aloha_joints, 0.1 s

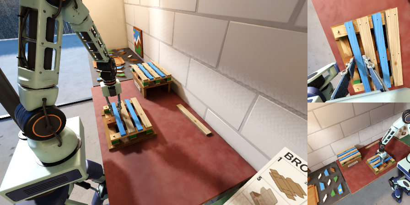R joints -27 19 21 132 -14 31 -31, 272 248 94, 0 -1 -100, 100 0 0, 29. Torso joints 352. Base. Camera 219 -451 630, 31 75 -59, 92 -39 -1
[-0.466, 0.330, 0.371, 2.306, -0.240, 0.543, -0.547, 0.21, 0.352, 0.000, 0.000, 0.000]

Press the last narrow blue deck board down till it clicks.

[-0.466, 0.329, 0.371, 2.307, -0.240, 0.542, -0.547, 0.00, 0.352, 0.000, 0.000, 0.000]
